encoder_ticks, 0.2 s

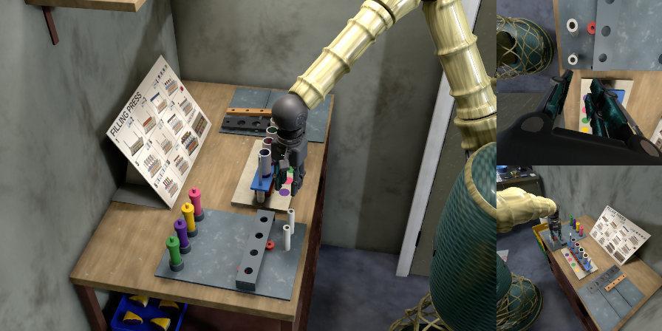R joints 154 18 39 115 -35 -60 -23, 592 -38 154, -1 -1 -100, 96 -26 0, 34. Torso joints 475. Camera 405 997 1140, 21 -72 -66, -97 -25 -3
3804,2253,2497,3359,1652,1365,1789,34,475

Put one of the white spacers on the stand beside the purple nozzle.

3794,2226,2509,3369,1660,1397,1812,34,475
